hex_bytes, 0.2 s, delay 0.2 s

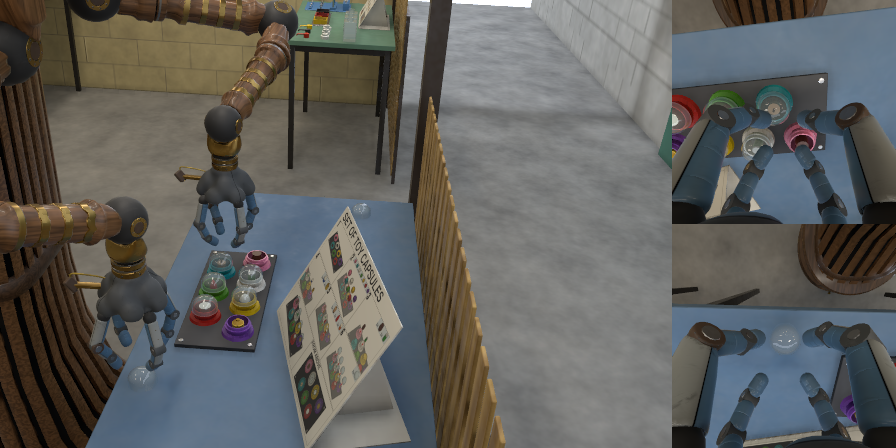R -336 868 1038, 0 100 0, 72 0 69, 70, tips 0 -45 179, 45 0 179, 0 45 179, -45 0 179. L -220 843 1442, 0 100 0, -59 0 81, 51, tips 0 36 179, 35 0 178, 0 -35 178, -34 0 178. Base. Camera 950, 2 49 87, 100 -5 0

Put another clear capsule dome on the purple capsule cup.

8018047FF800800800A4180080080080080080080080080080080080059C8577D48028007CFA48800800800800800800800800800800800800800800800
